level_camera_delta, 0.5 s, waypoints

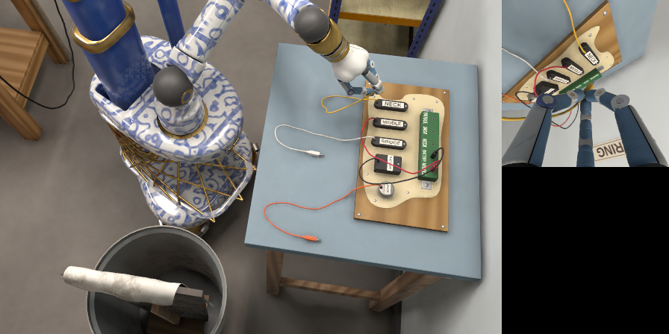R 268 1028 638, 66 73 -19, 75 -60 29, 3, tips 0 -11 145, 7 4 145, -8 6 146. Base. Camera 1163, -3 92 39, 100 3 0

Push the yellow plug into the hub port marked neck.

R585496441432431530498t500501499i500500500m502499499 B500500500
